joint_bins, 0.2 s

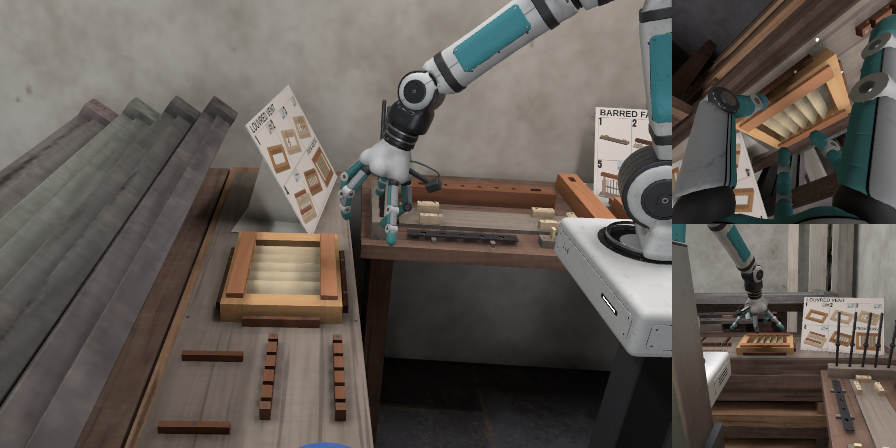R joints 20 6 125 14 31 -31, 529 -136 980, 34 1 -94, 94 1 34, 70, tips 0 -43 147, 113 -36 129, 25 35 147, -25 34 146, -113 -37 129. Torso joints 640. Camera 619 901 1446, -3 -90 -43, -100 2 4

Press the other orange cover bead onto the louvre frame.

done
